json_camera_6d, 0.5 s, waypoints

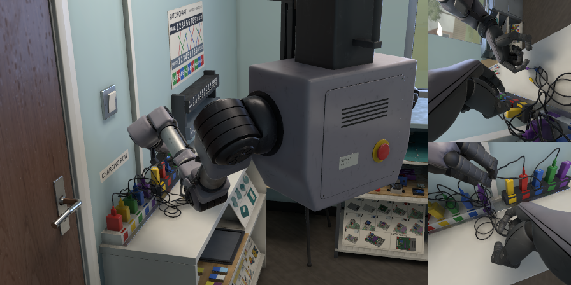R -56 152 1684, -33 90 -27, -66 -2 75, 10, tips 16 29 109, 22 64 109, 5 43 74, -11 40 66, -27 38 59. L -158 67 1685, -26 57 78, -85 24 -46, 22, tips 20 -29 124, 22 -65 125, 5 -66 125, -11 -32 67, -26 -32 61. Base. Camera 785, -3 -94 -34
{"right": {"position": [-0.056, 0.152, 1.684], "rotation": [-0.674, -0.428, -0.603, -0.661, -0.017, 0.751], "gripper": 0.010, "thumb": [0.016, 0.029, 0.109], "index": [0.022, 0.064, 0.109], "middle": [0.005, 0.043, 0.074], "ring": [-0.011, 0.040, 0.066], "little": [-0.027, 0.038, 0.059]}, "left": {"position": [-0.158, 0.067, 1.685], "rotation": [0.453, 0.783, -0.425, -0.854, 0.244, -0.460], "gripper": 0.022, "thumb": [0.020, -0.029, 0.124], "index": [0.022, -0.065, 0.125], "middle": [0.005, -0.066, 0.125], "ring": [-0.011, -0.032, 0.067], "little": [-0.026, -0.032, 0.061]}, "base": [0.000, 0.000, 0.000]}

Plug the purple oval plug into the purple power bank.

{"right": {"position": [-0.045, 0.144, 1.769], "rotation": [-0.689, 0.098, -0.719, -0.721, -0.199, 0.664], "gripper": 0.010, "thumb": [0.016, 0.029, 0.108], "index": [0.022, 0.064, 0.109], "middle": [0.005, 0.043, 0.074], "ring": [-0.011, 0.040, 0.065], "little": [-0.027, 0.038, 0.059]}, "left": {"position": [-0.121, 0.076, 1.693], "rotation": [0.683, 0.650, -0.333, -0.730, 0.618, -0.293], "gripper": 0.021, "thumb": [0.021, -0.029, 0.124], "index": [0.022, -0.065, 0.125], "middle": [0.005, -0.066, 0.125], "ring": [-0.011, -0.033, 0.067], "little": [-0.026, -0.033, 0.060]}, "base": [0.000, 0.000, 0.000]}
